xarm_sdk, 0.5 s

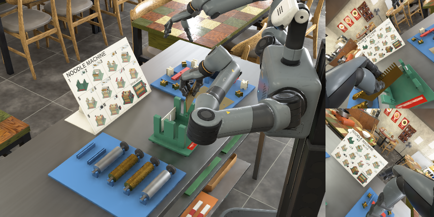R 469 -358 343, 0 0 -100, 94 -34 0, 96, tips 17 -13 122, 29 106 123, 6 107 125, -18 107 121. L 395 -51 255, 1 -1 -100, -94 35 -1, 0, tips 17 -38 123, 24 -53 124, 6 -52 125, -13 -51 121. Base. Camera 374 1322 1172, 8 -80 -59, -100 -10 0
right.set_servo_cartesian([468.8, -357.9, 343.5, -179.9, 0.1, 70.3])
right.set_gripper_position(850)
right.move_thumb(16.8, -12.7, 121.9)
right.move_index(29.1, 106.0, 123.5)
right.move_middle(5.6, 107.0, 124.6)
right.move_ring(-18.0, 106.8, 121.1)
left.set_servo_cartesian([395.0, -50.9, 254.6, -179.5, -0.2, -110.7])
left.set_gripper_position(0)
left.move_thumb(17.0, -38.3, 123.0)
left.move_index(24.0, -53.0, 124.3)
left.move_middle(5.6, -51.5, 125.0)
left.move_ring(-12.9, -51.0, 120.9)
base.move(0.0, 0.0, 0.0)

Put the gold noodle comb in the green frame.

right.set_servo_cartesian([469.1, -357.6, 343.6, -179.9, 0.1, 70.3])
left.set_servo_cartesian([381.3, -57.4, 197.9, -179.8, -0.3, -110.7])
left.move_thumb(19.6, -56.1, 115.3)
left.move_index(23.0, -43.1, 119.5)
left.move_middle(5.6, -44.7, 121.8)
left.move_ring(-12.9, -49.9, 120.6)
